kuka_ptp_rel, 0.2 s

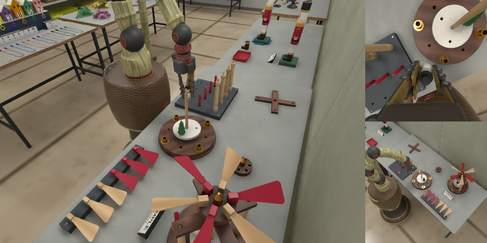R joints 13 -13 36 121 0 31 12, 399 -85 141, 8 -2 -100, -42 -91 -1, 30. Torso joints 194. Base. Camera 814 -846 726, -38 65 -66, 87 48 -3

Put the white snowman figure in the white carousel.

PTP_REL {A1 6.50, A2 3.08, A3 -0.48, A4 -3.53, A5 1.13, A6 1.18, A7 -3.58}
GRIP(0.1)
